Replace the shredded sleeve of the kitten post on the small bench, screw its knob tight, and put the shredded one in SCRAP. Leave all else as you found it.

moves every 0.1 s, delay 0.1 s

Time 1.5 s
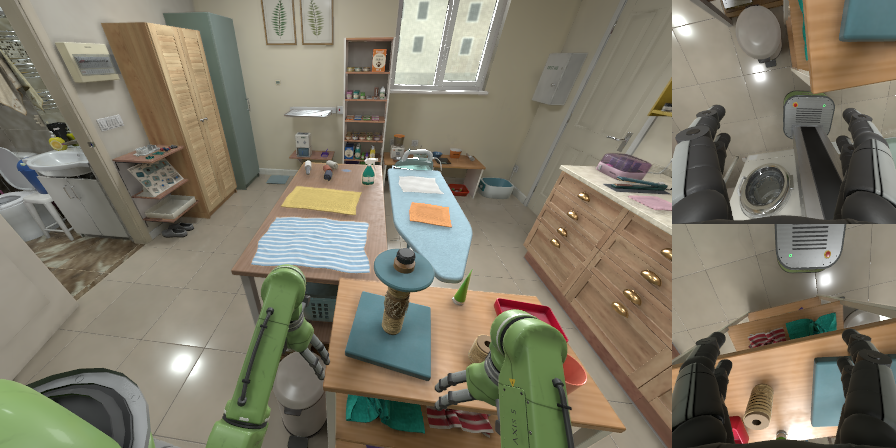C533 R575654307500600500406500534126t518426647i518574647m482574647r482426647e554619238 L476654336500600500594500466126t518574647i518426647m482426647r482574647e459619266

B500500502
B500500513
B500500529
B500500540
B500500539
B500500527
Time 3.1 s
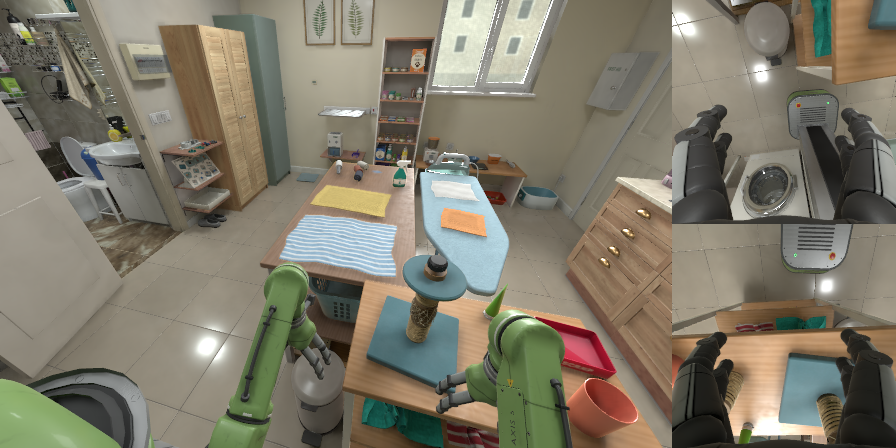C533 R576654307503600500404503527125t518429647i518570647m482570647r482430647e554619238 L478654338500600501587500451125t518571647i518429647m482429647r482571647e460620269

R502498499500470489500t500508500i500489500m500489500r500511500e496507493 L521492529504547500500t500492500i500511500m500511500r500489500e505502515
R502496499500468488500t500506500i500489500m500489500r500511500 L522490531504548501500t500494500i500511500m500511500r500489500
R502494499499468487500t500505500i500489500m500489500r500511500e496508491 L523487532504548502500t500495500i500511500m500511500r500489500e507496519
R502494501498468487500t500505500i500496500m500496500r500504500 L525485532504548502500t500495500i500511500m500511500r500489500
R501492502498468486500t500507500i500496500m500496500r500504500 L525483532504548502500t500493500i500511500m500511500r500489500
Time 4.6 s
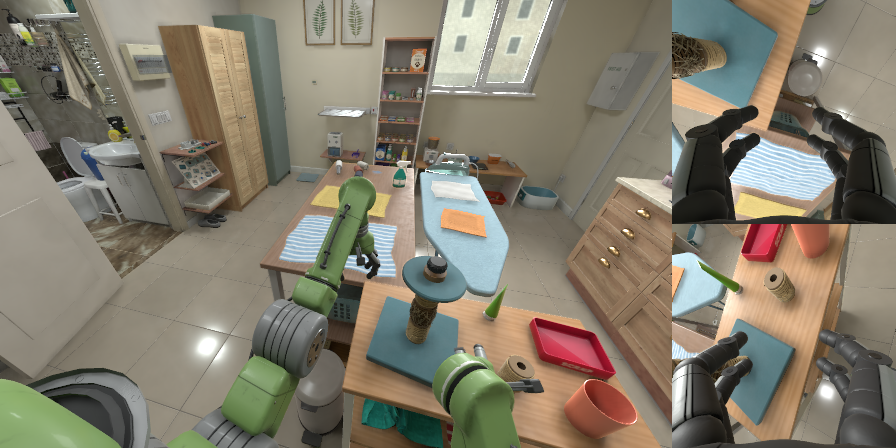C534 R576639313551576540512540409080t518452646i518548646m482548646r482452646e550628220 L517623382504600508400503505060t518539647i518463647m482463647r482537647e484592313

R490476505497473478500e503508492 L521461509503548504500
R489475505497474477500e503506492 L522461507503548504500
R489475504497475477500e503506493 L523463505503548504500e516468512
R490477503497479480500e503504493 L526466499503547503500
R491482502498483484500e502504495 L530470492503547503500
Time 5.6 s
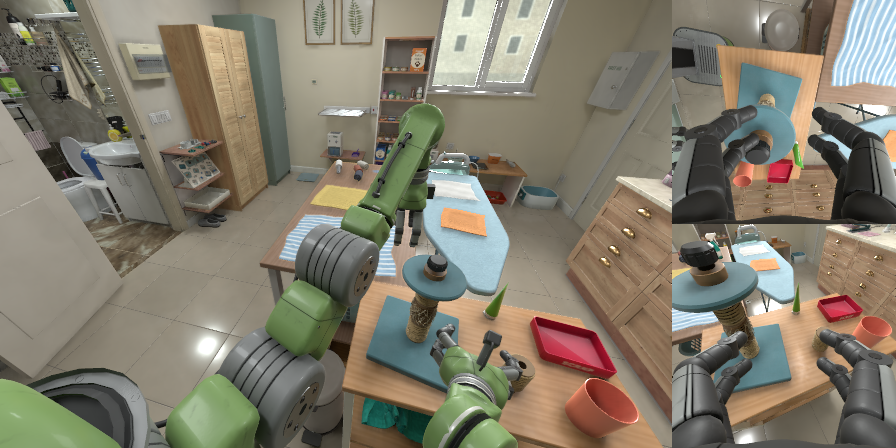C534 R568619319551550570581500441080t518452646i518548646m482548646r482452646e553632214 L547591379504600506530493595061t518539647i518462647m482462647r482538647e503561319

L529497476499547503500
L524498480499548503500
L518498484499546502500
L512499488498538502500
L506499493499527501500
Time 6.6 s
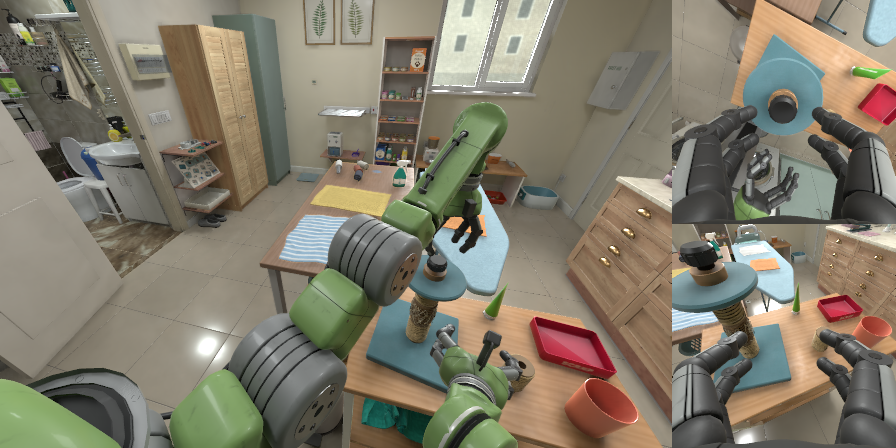C534 R568619319551550570581500441080t518452646i518548646m482548646r482452646e552632215 L564589366500600500599500512061t518539647i518462647m482462647r482538647e513554314

hold
hold
R498499498 L497499498
L496499498
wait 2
L498499498
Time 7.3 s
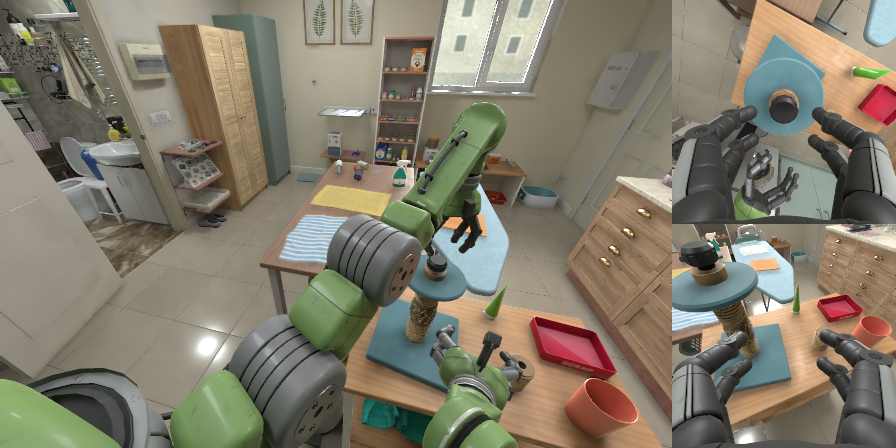C533 R568618318551550570581500441080t518452646i518548646m482548646r482452646e553632214 L564589366500600500599500512061t518539647i518462647m482462647r482538647e513554314

hold
L498501498t500495500i500505500m500505500r500495500
L498507498
L498514498t500495500i500505500m500505500r500495500
L497519498t500497499i500503499m500503499r500497499
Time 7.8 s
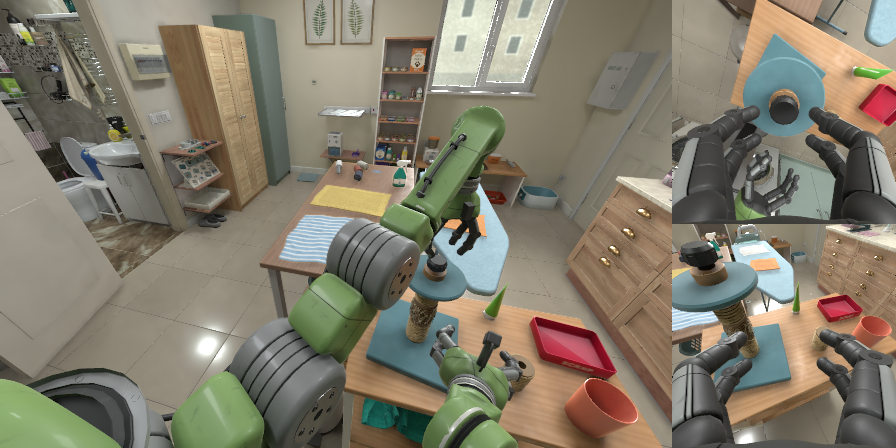C533 R568618318551550570581500441080t518452646i518548646m482548646r482452646e552632214 L564593365500600500599500512052t518534647i518466647m482466647r482534647e513558314

L497521498t500488497i500517496m500517496r500483496
L498521499t500499500i500502500m500502500r500498500
L498518499t500501501m500499501
L498513499
L499507498
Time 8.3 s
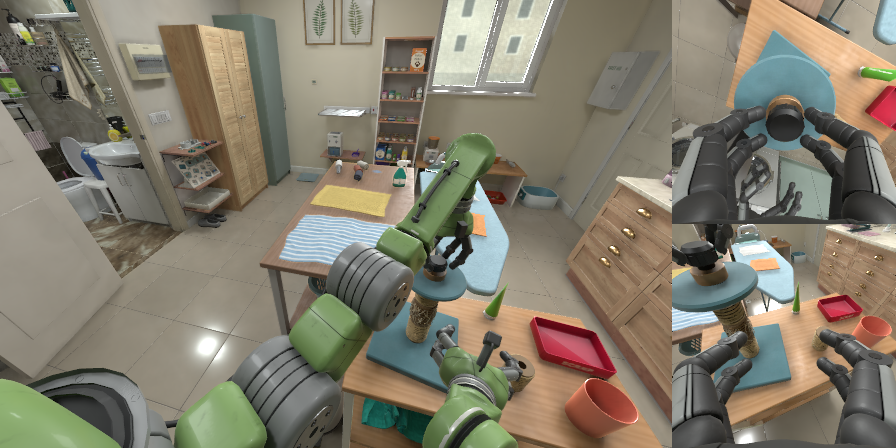C534 R568618318551550570581500441080t518452646i518548646m482548646r482452646e552632214 L563603365500600500599500512045t518531647i518470647m482471647r482530647e512567314

L499502498
hold
hold
L498499499t500495500i500505500m500505500r500495500
hold
Lt500494500i500505500m500505500r500495500
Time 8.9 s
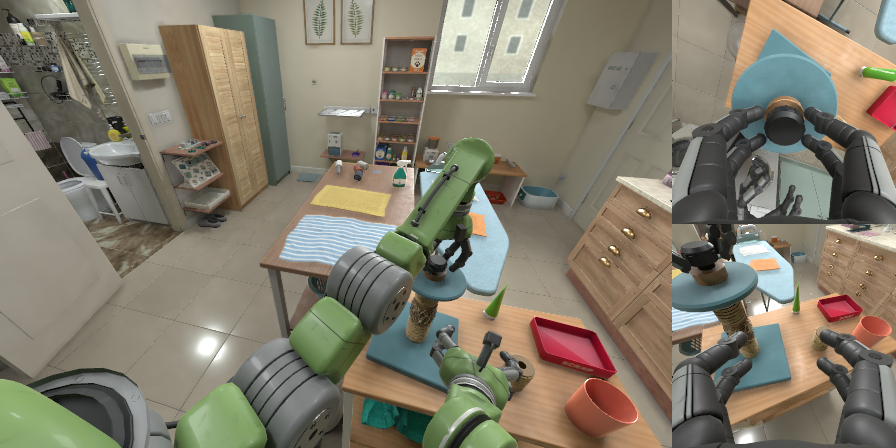C533 R568618318551550570581500441080t518452646i518548646m482548646r482452646e552632214 L563604365500600500599500512041t518528647i518471647m482472647r482529647e512568314

Lt500494500i500505500m500505500r500495500
Lt500494500i500505500m500505500r500495500
Lt500500499i500505500m500505500r500495500
Lt500501499i500501500m500505500r500495500
Li500500499m500505500r500495500
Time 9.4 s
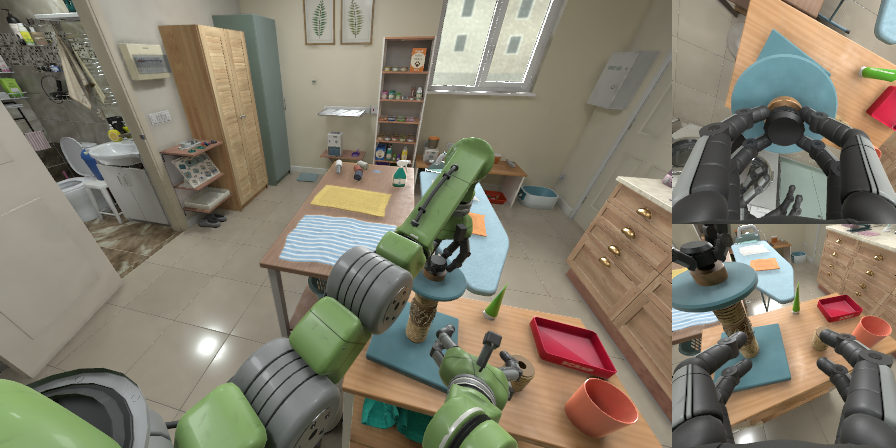C534 R568618318551550570581500441080t518452646i518548646m482548646r482452646e552632214 L563604365500600500599500512032t518525647i518476647m482480647r482521647e512568314

Lm500505500r500499500
Lt500496499i500506498m500505498r500494498
Lt500483494i500525491m500522490r500476490
Lt500473488i500538481m500536479r500462479
Lt500473488i500537481m500536479r500462479
Lt500477490i500534483m500533482r500466482
Lt499475489i500538480m500536479r500463479
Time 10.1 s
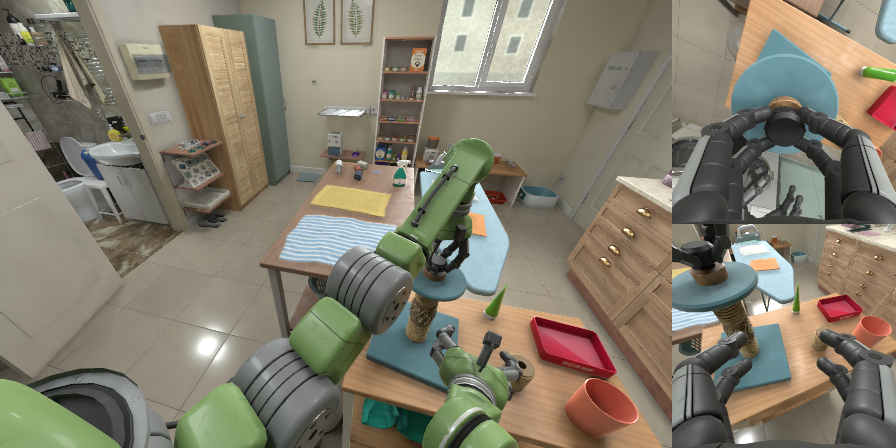C534 R568618318551550570581500441080t518452646i518548646m482548646r482452646e552632214 L563604365500600500599500512026t519521645i518480645m482484645r482517646e512568314

Lt499472487i500541477m500540475r500460475
Lt499470485i500543474m500541473r500458473
hold
hold
L498497499501500500500
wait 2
L499496499500496499500
L499496499500491499500
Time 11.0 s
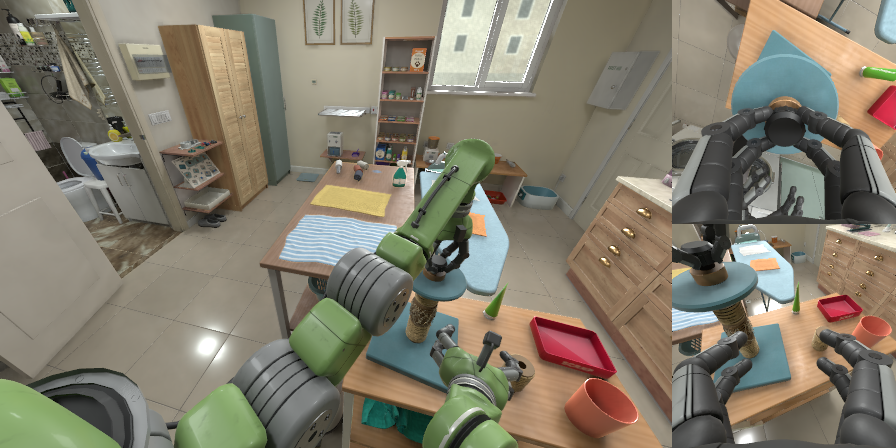C534 R568618318551550570581500441080t518452646i518548646m482548646r482452646e552632214 L563604365500600500599500511025t520521645i518480645m482485645r482517646e512569314

L499497499500485500500
L499497499501480500500
L499497499501472500500
L499497499500464500500
L499496499500456499500
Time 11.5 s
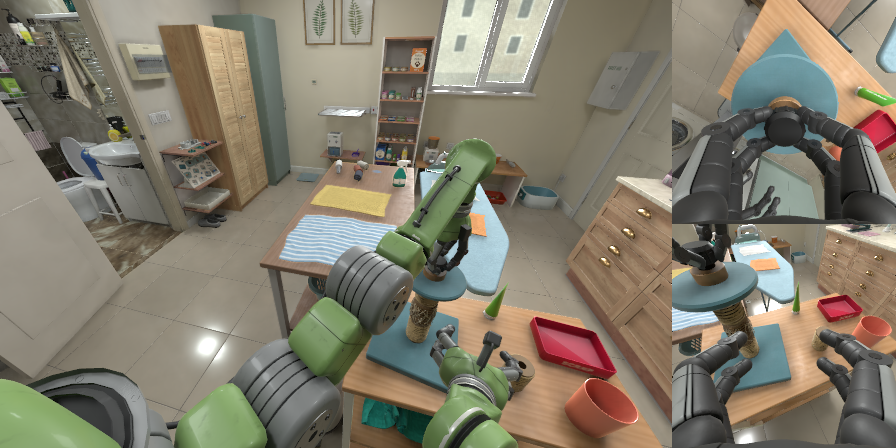C534 R568618318551550570581500441080t518452646i518548646m482548646r482452646e552632214 L564604365499600500588500547025t519521645i518480645m482485645r482517646e512566313

L499496500501450499500e500493500
L499496500501448500500e502498502
L499496500500448500500e502498502
L499497500500447500500e501497502
L498497500500447500500i501543475m501541473r501458473e501498502
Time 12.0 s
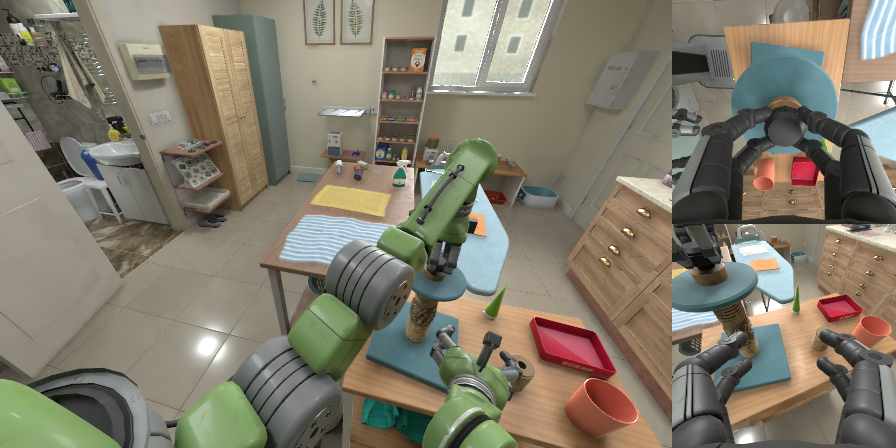C534 R568619318551550570581500441080t518452646i518548646m482548646r482452646e552632214 L564604365500600500524500597025t520521645i518480645m482485645r482517646e512564313

L498496500501448500500e500498501
L498496500501448500500e500498501
L497497500500447500500e500498502
Re499503503 L497497500500447500500e500497502
L497496499500447500500e500497501
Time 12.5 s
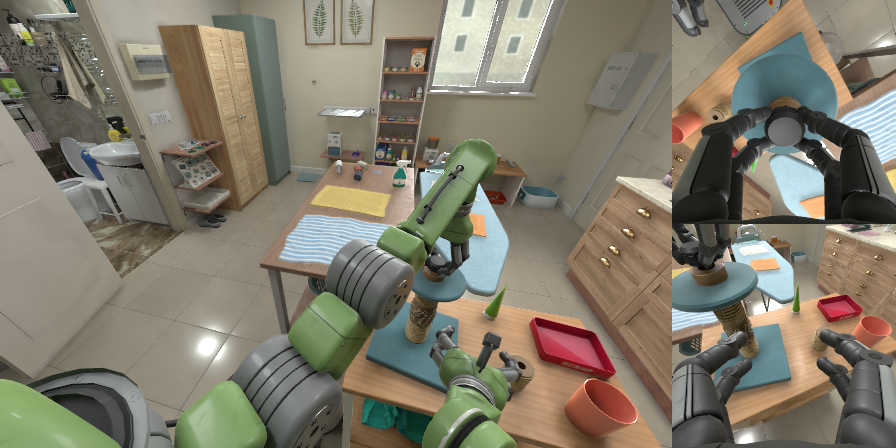C534 R568619318551550570581500441080t518452646i518548646m482548646r482452646e552632214 L564604366500600500432500573025t520521645i518480645m482485645r482517646e512564313

L497496499500448500500e500498501
L497497499501448500500e500499501
R498499498 L497496498501448500500t498471485i501543475m501540473r501458473e499498500
L497496498500448500500i501543475m501540473r501458473e499497501
L497497498500448500500i501543474m501541473r501458472e499498501
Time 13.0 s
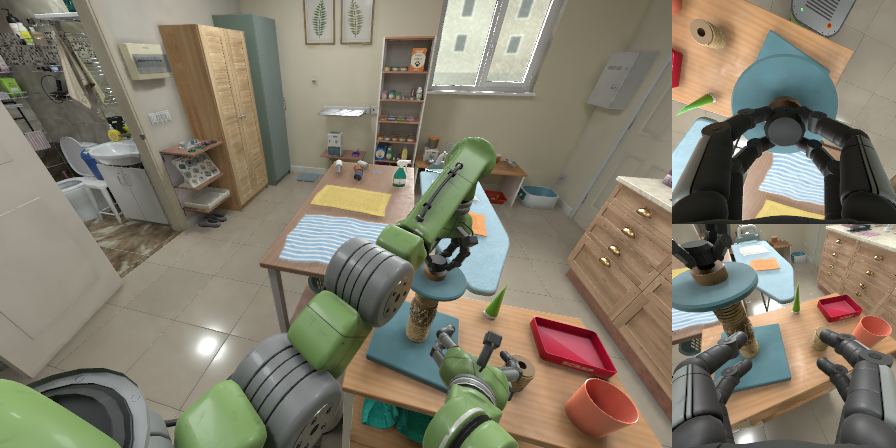C534 R568618318551550570581500441080t518452646i518548646m482548646r482452646e552633214 L564604366500600500401500484025t520521645i518480645m482485645r482517646e512564313

L497497498500448500500i501543474m501541473r501458472e499499501
L497496498500448500500i501542475m501541473r501458473e499498501
L497496498500447500500i501542475m501541473r501458473e499498500
L498497497500447500500i502543475m501541473r501458473e500499500
L498497497500448500500i502543475m502540473r502458472e500499500
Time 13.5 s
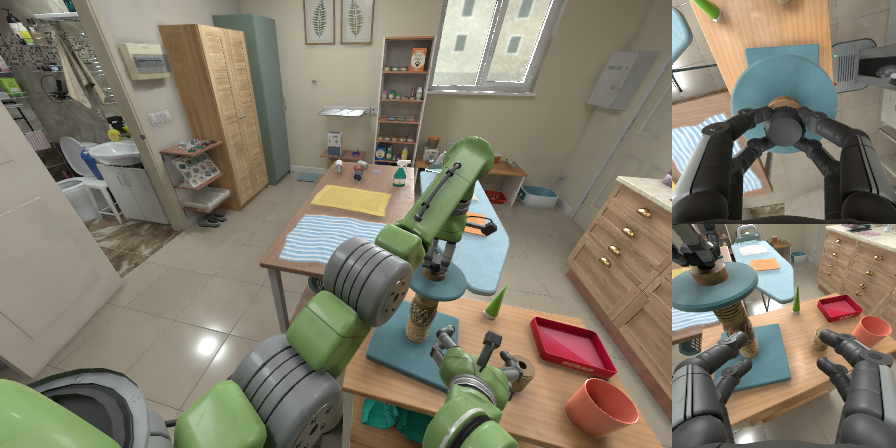C534 R568618318551550570581500441080t518452646i518548646m482548646r482452646e552633214 L563603366500600499459499409025t519521645i518480645m482485645r482517646e511563313

L498496497500448500500i502543475m502541473r502458472e500498500
L498496497500447500500i502543475m502541473r502458473e500498500
L499496497501447500500i502543475m502541473r502458473e500496499
L499496497501448500500i502542475m502541473r502458472e500495499
L499496498500452499500i502543475m502541473r502458472e499493500
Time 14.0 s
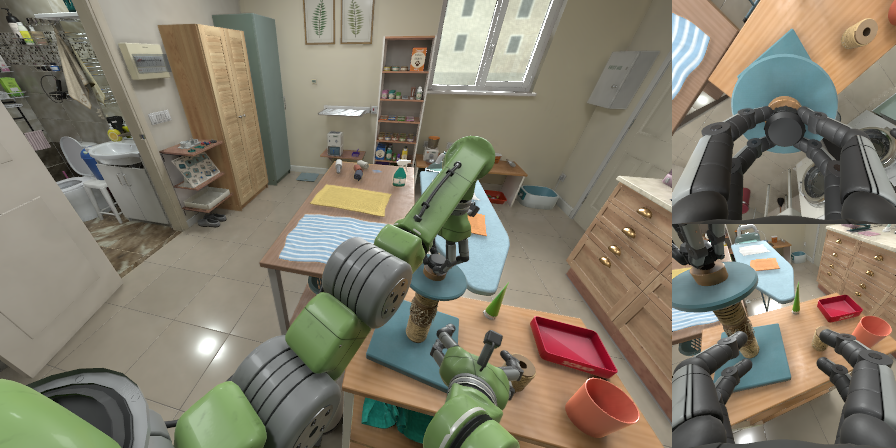C534 R568618318551550570581500441080t518452646i518548646m482548646r482452646e552632215 L563603365500600500554500416025t519521645i518480645m482485645r482517646e511563312

L499497498500470499500i502543475m502541473r502458473e499493500
L499497498500488500500i502543475m502541473r502458473
L499497499500498500500i502542475m502541473r502458472
Li502542475m502541473r502458472
L499499498500500500500i502543475m502541473r502458472
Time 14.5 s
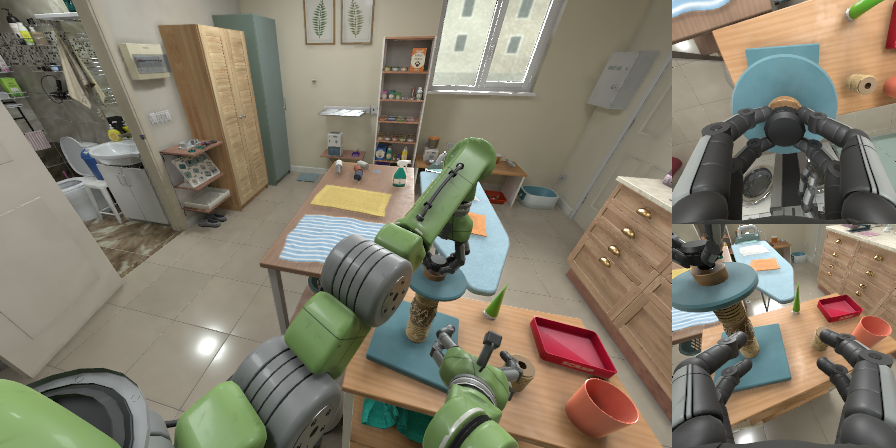C534 R568618318551550570581500441080t518452646i518548646m482548646r482452646e553633215 L563603365500600500586500449025t519521645i518480645m482485645r482517646e511562312

Li502543475m502541473r502458472
Li502542475m502541473r502458472
Li502542475m502541473r502458472
Li502542475m502541473r502458472
Li502542475m502541473r502458472
Li502542475m502541473r502458472
Li502542475m502541473r502458472
Lt499472486i502541477m502539475r502460474
L499498498500501500500t499486495i501522492m501521491r501478491
L499497499500503500500t500501500i500501500m500501500r500499500
L499497499500505499500i500499500m500499500r500501500
L498497499500505499500t500501500r500501500
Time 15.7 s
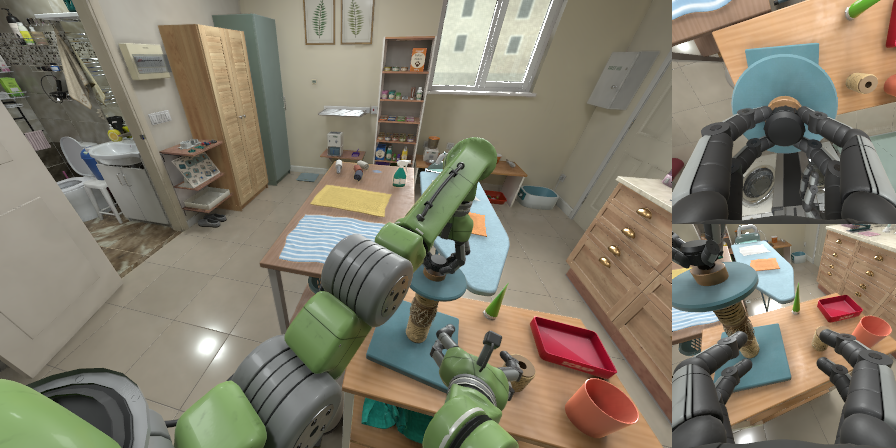C534 R568618318551550570581500441080t518452646i518548646m482548646r482452646e553633215 L563603365500600500585500447027t519522646i518478646m482483646r482518646e511561312

L498498499500506500500t500501499i500500499m500499499r500501499e501504502
L499498499500508500500t500503499i500498499m500498499r500502499
L499498498500516500500t499506500i500495500m500489500r500509500
L499498499500528500500t499507501i500494500m500487500r500510500
L498500499500539500500t499503501i500496500m500489500r500507500
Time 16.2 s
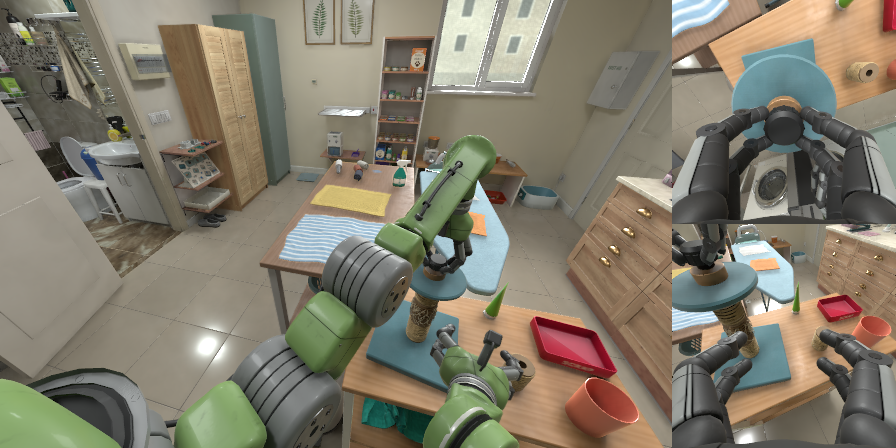C534 R568618318551550570581500441080t518452646i518548646m482548646r482452646e552632215 L563602365500600500575500434036t519526645i518475646m482479646r482523646e511562313

L498500499500546500500t500499501i500498501m500496501
L498501499500550500500t500498501m500501501r500500501
L499500499500552500500
L499499499500552500500i500501500r500499500e501500502
L499499499500552500500
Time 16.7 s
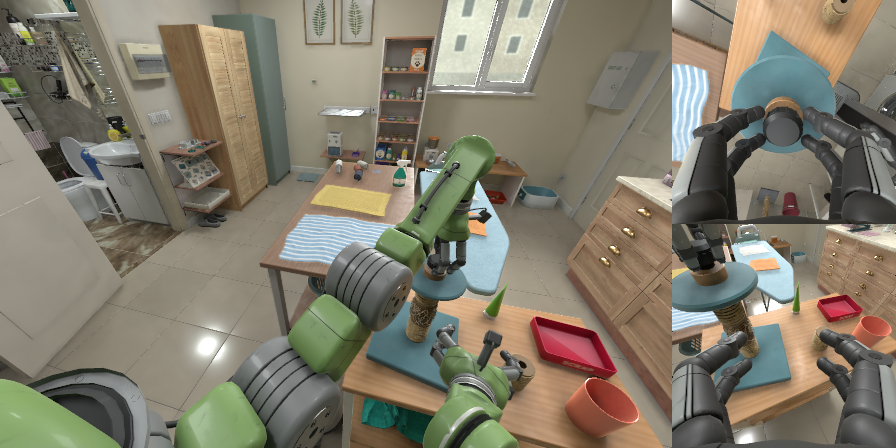C534 R568618318551550570581500441080t518452646i518548646m482548646r482452646e552632215 L563603365500600500498500400042t519528647i518471647m482471647r482529647e512566314

L498499499500552500500e500500501
L498500499500552500500e500500501
L499499499500552500500e500499501
L499499499500552500500e500499501
L499499499500551500500e500499501
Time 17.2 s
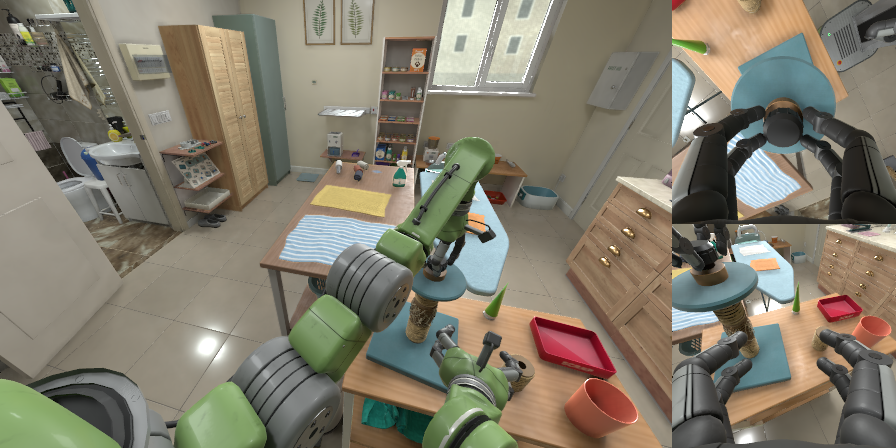C533 R568619318551550570581500441080t518452646i518548646m482548646r482452646e552633215 L564603366500600500416500446041t519528647i518471647m482471647r482528646e512567314

L498500499500551500500
L498499499500552500500e501501501
L498500499500552500500e500498501
L498499499500552500500
Re500501501 L498500498500552500500e501499500
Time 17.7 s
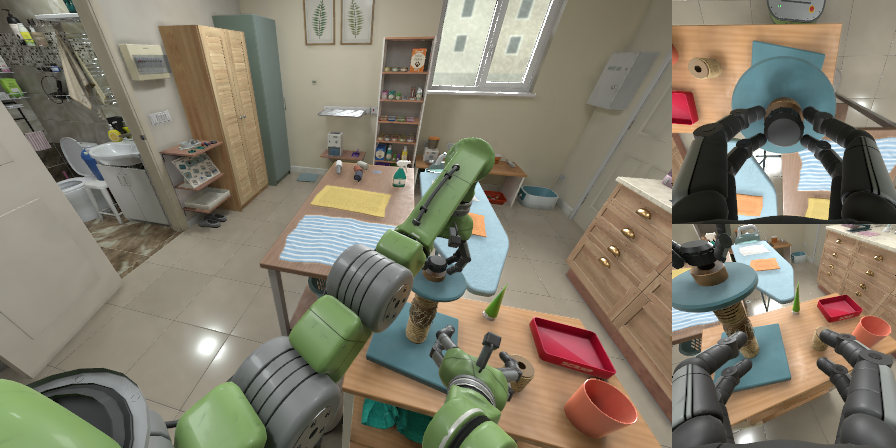C534 R568619318551550570581500441080t518452646i518548646m482548646r482452646e552633214 L564604366500600500408500539041t519528647i518471647m482471647r482528646e512567314

L499499498500552500500
Re499501501 L499499498500552500500e501500500
L499499499500552500500e500500500
L498499499500552500500e500500500
L498499499500552500500e500501500
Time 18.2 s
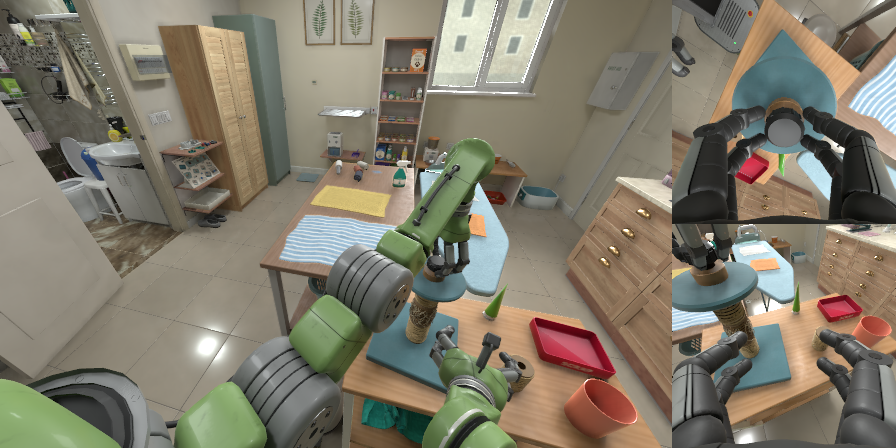C534 R568619318551550570581500441080t518452646i518548646m482548646r482452646e552633214 L564604366500600500491500600041t519528647i518471647m482471647r482528646e513567314

L498500499500552500500e500501500
L498499498500552500500e500500500
L498499498500551500500e500501500
L499499499500552500500e500501500
L499500499500552500500e500502501
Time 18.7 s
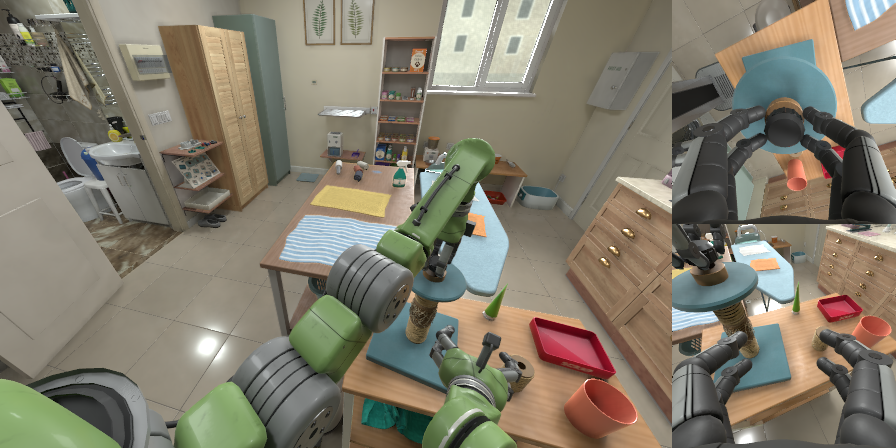C534 R568619318551550570581500441080t518452646i518548646m482548646r482452646e552633214 L564604366500600500571500571041t519528647i518471647m482471647r482528646e512567314

L498499499500552499500e500503501
L498499499500552499500
L498499499501538500500
L498499499501517500500
L498499498500504500500
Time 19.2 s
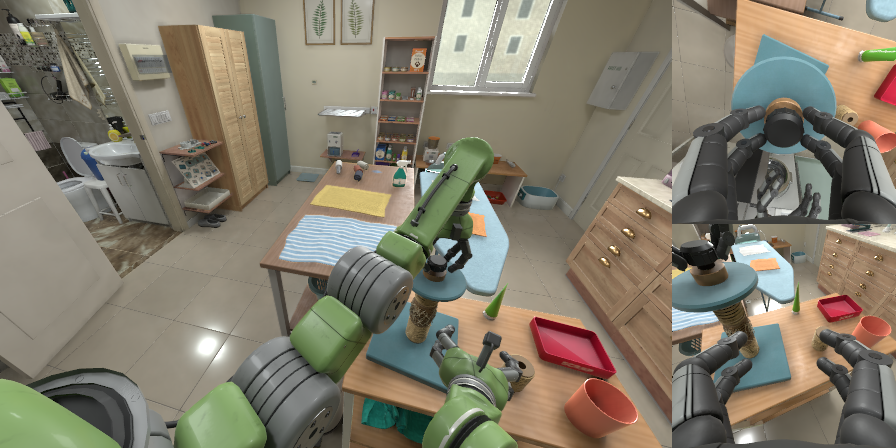C534 R568619318551550570581500441080t518452646i518548646m482548646r482452646e552633215 L564603366500600500599500488041t519528647i518471647m482471647r482528646e513569314

hold
Lt500499500i500501500m500501500
L498500499500498500500t500494500i500505500m500506500r500496500
L498500499500497500500
L498499499500496500500t500494500i500505500m500506500r500496500
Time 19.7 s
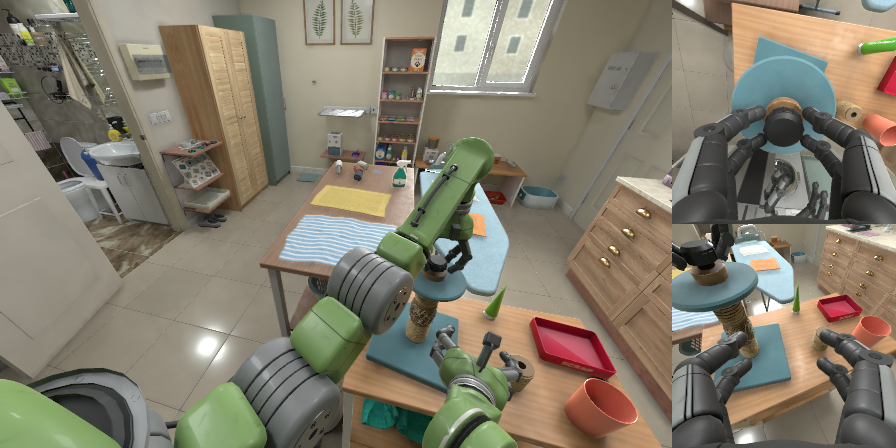C533 R568619318551550570581500441080t518452646i518548646m482548646r482452646e552633215 L564604366500600500599500486035t519525647i518474647m482474647r482527646e513569314

L498499499500495500500t500494500i500505500m500506500r500496500
L498499499500494500500t500494500i500505500m500506500r500496501
L498499499500492500500t500500499i500505500m500501500r500496501
L498499499500484500500i500500499r500495500
L498499499500472500500t500495499i500503499m500505499r500497499
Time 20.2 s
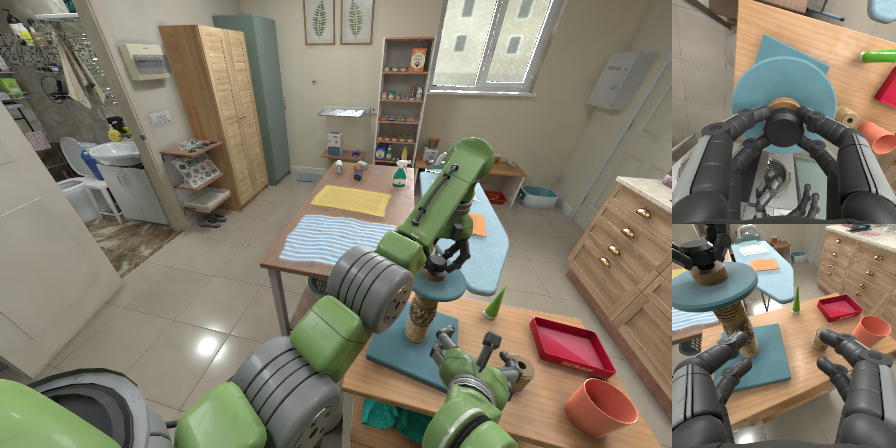C533 R568619318551550570581500441080t518452646i518548646m482548646r482452646e552633215 L564604366500600500600500496027t519521648i518478647m482478648r482522647e513568314

L499499498500461499500t500481494i500521492m500524491r500479492
L498499498501453500500t500473489i500534484m500536482r500467484
L498499498500450500500t499473487i500537481m500538479r500465481e499494499
L498498499500449500500t499471485i500539478m500540477r500462478e500498501
L498498499500448500500t499468482i500542474m500543473r500459475e500500501
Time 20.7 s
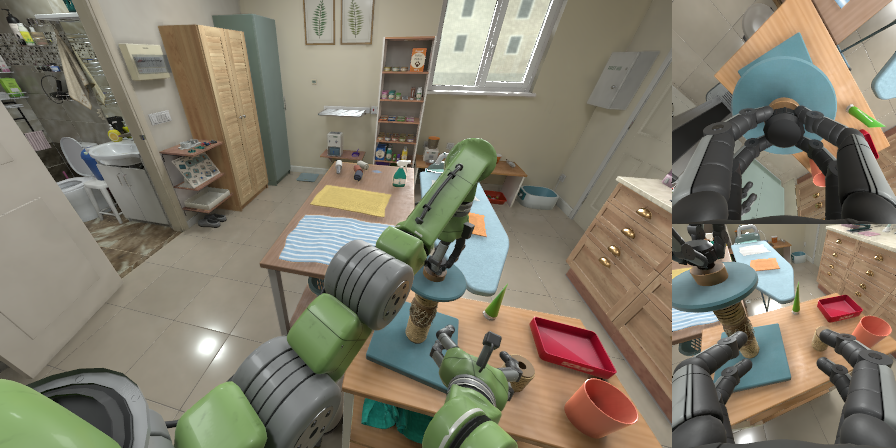C534 R568619318551550570581500441080t518452646i518548646m482548646r482452646e552633214 L564604365500600500577500564021t520518647i518481646m482482646r482519646e512564313

L498498499500448500500t499467481i500543472m500544471r500458473
L498498499500448500500t498468482e500498500
L498498498501448500500e501503501
L498498498501448500500e500501501
L498498499500448499500e500498501
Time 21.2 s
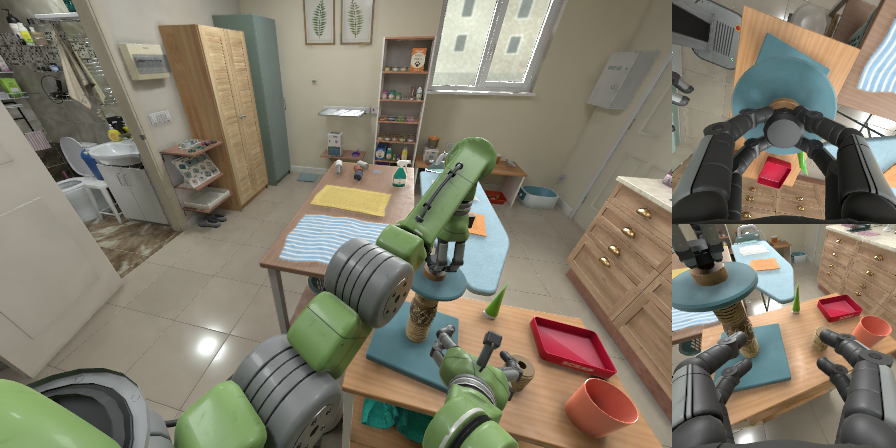C534 R568618318551550570581500441080t518452646i518548646m482548646r482452646e552633215 L564603366499600500489500599020t520517646i518481646m482482646r482518646e512564313

L498498498500448499500e500499502
L498498498500448500500e501499501
L498498498500448500500e501499501
L498498498500449500500e501500501
L498498498500449500500e501500501
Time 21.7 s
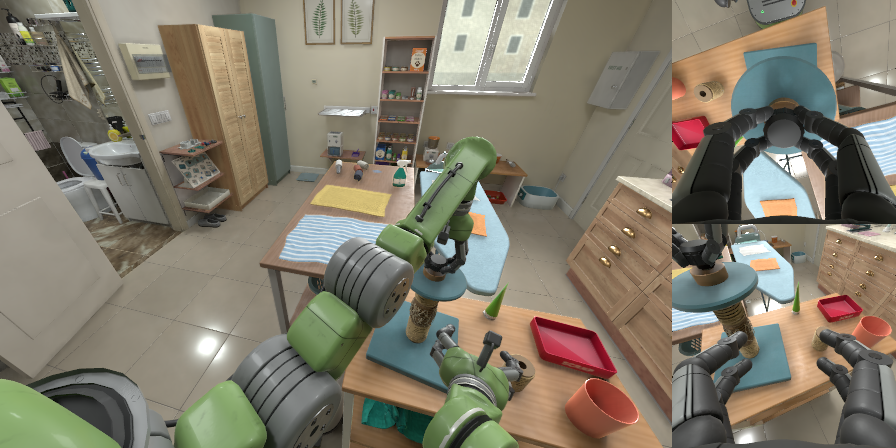C534 R568618318551550570581500441080t518452646i518548646m482548646r482452646e552633215 L564603365500600500408500538020t520517646i518481646m482482646r482518646e512563313

L498498498500448500500e500499501
L498498498501448500500e500499501
L498498498501448500500e501500501
L498498498500448500500e500499501
L498498498500448499500e500498502
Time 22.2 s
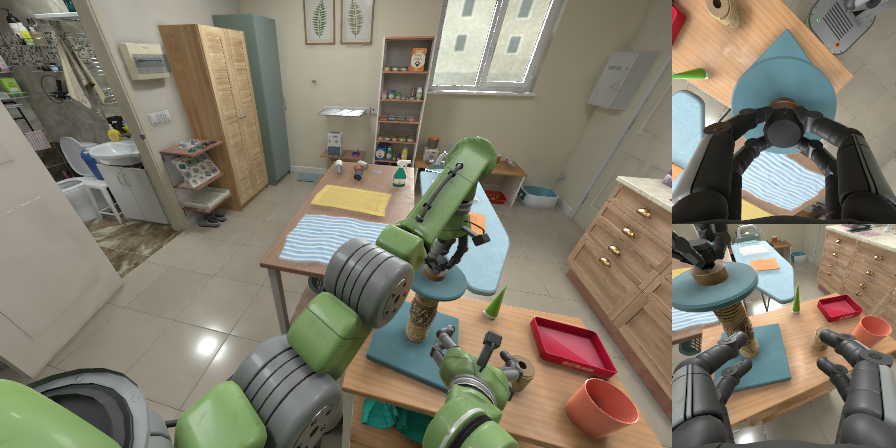C534 R568618318551550570581500441080t518452646i518548646m482548646r482452646e552633215 L564603366500600500411500454020t520517646i518481646m482482646r482518646e512564313

L499498498500448500500e500500501
L499498498500448500500e501500501
L499498498500448500500e500499501
L498498498500448500500e500499501
L499498499500448500500e500499501
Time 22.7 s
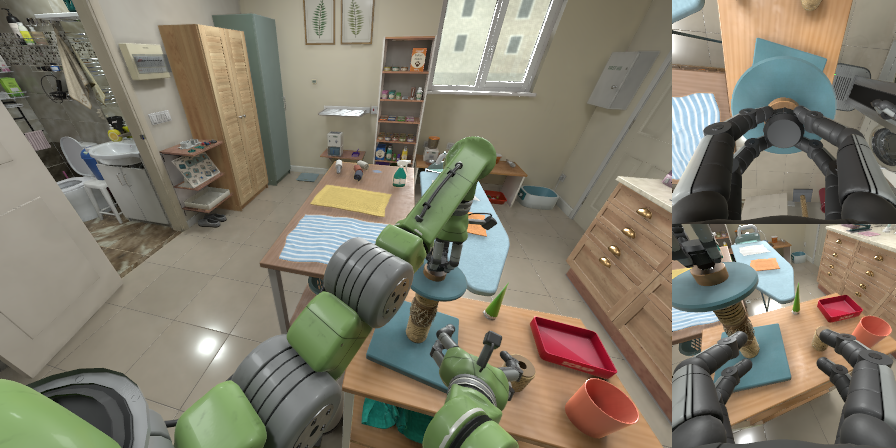C534 R568618318551550570581500441080t518452646i518548646m482548646r482452646e552633215 L564603365500600500489500401020t520517646i518481646m482482646r482518646e512564313

L499498498501448500500e500498500
L498498498501448500500e500497500
L499498499500448500500e499495500
L499498499500461500500i501543474m501544472r501458474
L498498499500482500500i501543473m501544472r501458474
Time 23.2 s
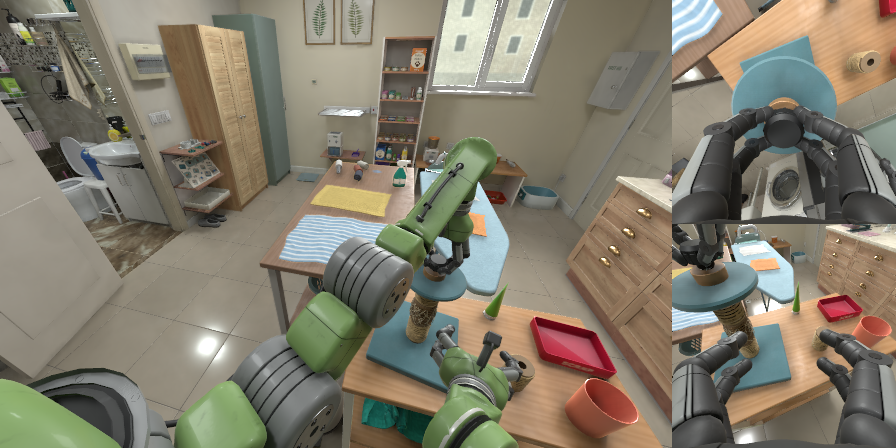C534 R568619318551550570581500441080t518452646i518548646m482548646r482452646e552633215 L564603366500600500576500435020t520517646i518481646m482482646r482518646e511563313

Lt498471485i501539477m501541476r501462478
Lt498477490i501532484m501533483r501469485
Lt498477489i501533483m501534482r501469484
L498498499500502500500t499488496i501517494m501518494r501484494
L499498499500503500500t500499500i500501500m500501500r500499500
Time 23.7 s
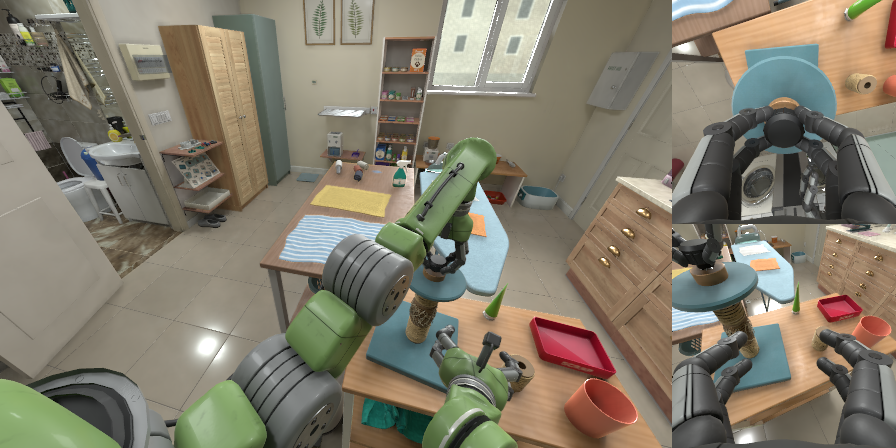C533 R568619318551550570581500441080t518452646i518548646m482548646r482452646e552633215 L564604366500600500585500448021t520518646i518481646m482482646r482519646e511562313

L499498499500504500500t500501500i500499500m500499500r500501500
L498499499500505500500t500501499m500499499
L498499499500506500500t500501499i500500499m500499499r500501499
L499499499500508499500t500502499i500498499m500498499r500502499
L499499498500517499500t499508500i500492500m500491500r500508500e501508502
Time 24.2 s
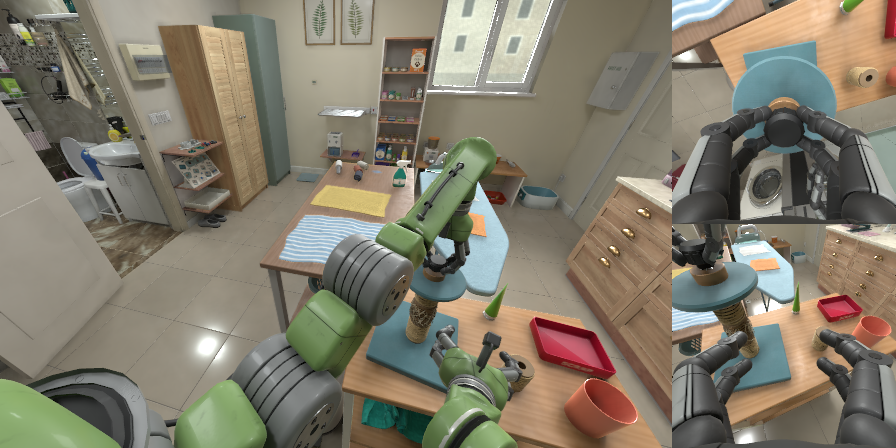C534 R568619318551550570581500441080t518452646i518548646m482548646r482452646e552633215 L564603366500600500579500439027t520521646i518478646m482479646r482522646e511562313

L498498498500528500500t499509500i500491500m500490500r500509500
L498500499500539500500t499506500m500491500r500506500
L499500499500547500500i500498500m500498500r500501500
L499500499500550500500t499500500i500501500m500501500
L499499499500551500500
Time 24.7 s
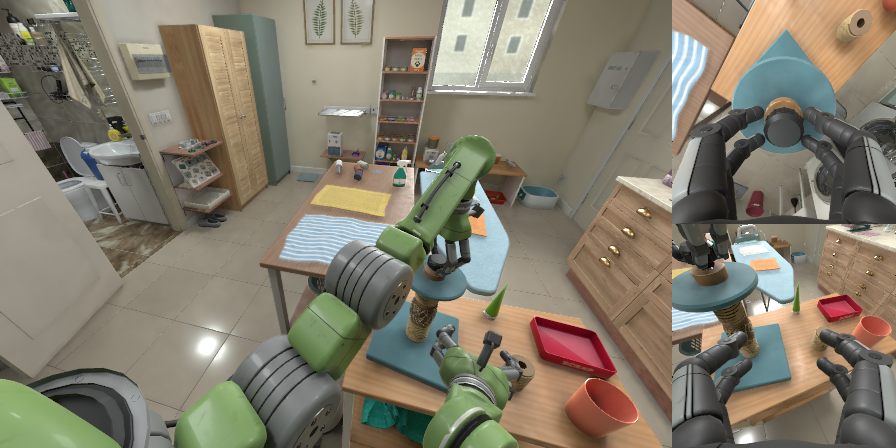C534 R568618318551550570581500441080t518452646i518548646m482548646r482452646e552633215 L564603366500600500526500403043t519529646i518470646m482470646r482529646e512565314

L498499499500552500500e500501501
L498500498500552500500e499498500
L498500498500551500500
L498500498500551500500e500501501
L498499499500552500500
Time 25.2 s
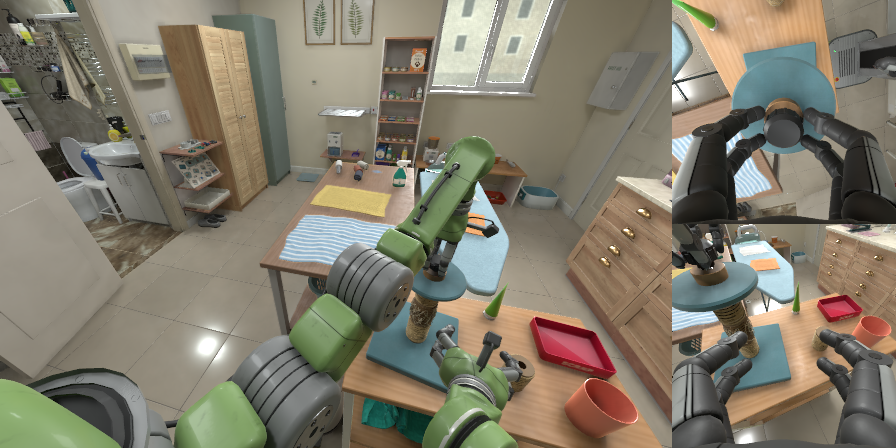C533 R568618318551550570581500441080t518452646i518548646m482548646r482452646e552633215 L564603366500600500435500424042t518529646i518471646m482471646r482529646e513567314

L498499499500552500500e500499501
L498500499500552500500e500498500
L498499499500552500500e500499500
L498499499500552500500e500500500
L499499499500552500500
